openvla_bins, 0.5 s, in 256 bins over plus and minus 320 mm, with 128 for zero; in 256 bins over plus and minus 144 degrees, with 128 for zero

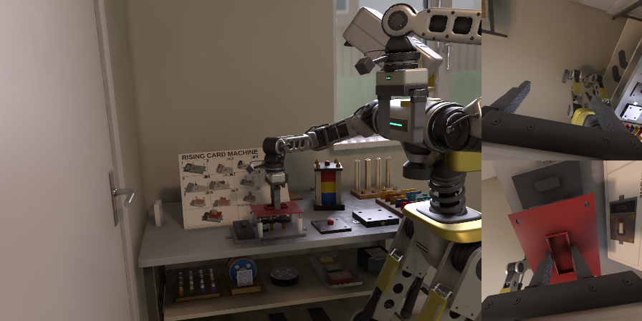R 123 155 1424, 5 98 19, -15 -18 97, 34. L 312 -55 795, 6 98 19, -14 -18 97, 110. Base. Camera 1293, -6 -98 -19

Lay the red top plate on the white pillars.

128 136 130 128 128 128 56 128 128 128 128 128 128 255 128 128 128
